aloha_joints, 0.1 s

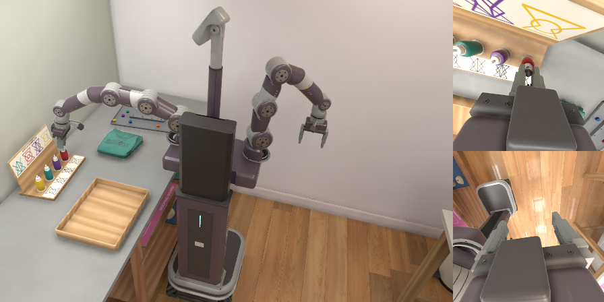R joints 65 1 0 131 0 48 -65, 168 -426 280, 0 0 -100, 0 -100 0, 94. L joints 100 61 9 49 0 48 0, -41 781 117, -4 21 -98, 99 17 0, 16. Torso joints 697. Base. Camera -1284 -294 1316, 76 14 -63, 24 -97 7
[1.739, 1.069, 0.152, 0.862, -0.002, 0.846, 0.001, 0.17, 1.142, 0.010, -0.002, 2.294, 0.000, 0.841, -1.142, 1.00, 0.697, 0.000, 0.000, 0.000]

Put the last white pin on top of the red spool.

[1.741, 1.077, 0.157, 0.860, -0.001, 0.833, -0.001, 0.11, 1.143, 0.011, -0.002, 2.293, 0.000, 0.841, -1.143, 1.00, 0.697, 0.000, 0.000, 0.000]
